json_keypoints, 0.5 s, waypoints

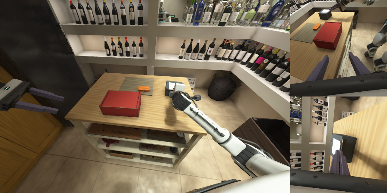R 612 -346 92, 82 -39 -42, -38 18 -91, 0. L 552 302 173, 2 -77 -64, -100 -3 0, 70. Base. Head -14 42. Camera 151 -20 503, 72 -18 -67, -24 -97 0
{"right": {"points": [514.1, -299.6, 143.1, 616.1, -348.2, 101.6, 608.4, -344.6, 83.4]}, "left": {"points": [548.8, 393.9, 249.4, 506.5, 300.4, 172.6, 596.6, 303.3, 172.4]}, "base": [0.0, 0.0, 0.000], "head": [-0.243, 0.732]}

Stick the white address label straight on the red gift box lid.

{"right": {"points": [515.5, -287.9, 194.7, 618.3, -334.8, 153.1, 610.5, -331.3, 134.9]}, "left": {"points": [548.8, 394.0, 249.7, 506.6, 300.5, 172.9, 596.6, 303.4, 172.7]}, "base": [0.1, 0.0, 0.000]}
